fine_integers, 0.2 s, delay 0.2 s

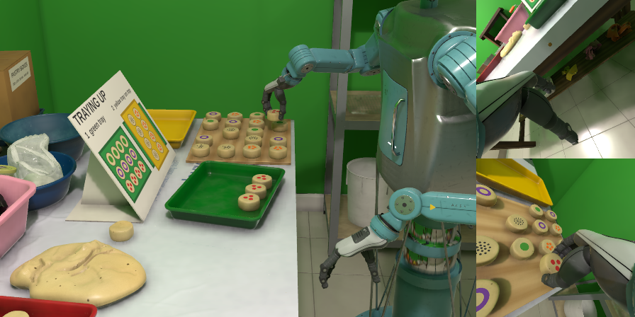R 381 -447 861, 0 -1 -100, 58 -82 1, 43, tips 15 17 124, 21 75 125, 4 75 125. L 275 240 695, 0 0 -100, -100 0 0, 96, tips 15 12 123, 21 -106 124, 4 -106 125. Base. Camera 560 1309 1449, -3 -92 -39, -100 4 -1
38117,-44715,86077,29847,9489,-39,4251,1492,1736,12426,2087,7454,12550,404,7521,12543,27510,24015,69538,-22214,22207,26,9600,1518,1196,12311,2121,-10564,12425,412,-10617,12530,0,0,0

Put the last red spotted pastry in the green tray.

40518,-34776,86043,28470,13238,72,2672,1502,2671,12327,2076,6944,12492,406,7098,12466,27509,24016,69538,-22215,22211,12,9600,1517,1196,12311,2121,-10563,12425,412,-10616,12531,13,4,-3
